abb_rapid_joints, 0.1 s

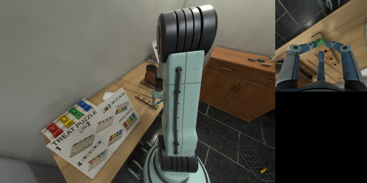R joints 55 12 130 15 32 -97, 190 -295 81, 1 -1 -100, 87 50 0, 29, tips 0 -22 146, 19 11 147, -19 12 147. Torso joints 217. Base. Camera 25 147 667, 43 -55 -72, -79 -62 0
MoveAbsJ [54.6,12.3,129.7,15.4,32.4,-97.2], vmax, fine, tool0;
g_MoveTo 28.6;
Set_thumb [0.0,-22.1,146.2];
Set_index [19.1,11.3,146.5];
Set_middle [-19.4,11.6,146.9];
Set_torso [217.5];
Set_base [0.0,0.0,0.0];

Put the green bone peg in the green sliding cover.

MoveAbsJ [54.3,14.7,130.4,16.8,29.4,-98.5], vmax, fine, tool0;
g_MoveTo 16.1;
Set_thumb [0.0,-19.1,145.2];
Set_index [14.6,8.3,144.5];
Set_middle [-14.0,8.1,144.9];
Set_base [0.0,-0.1,0.0];
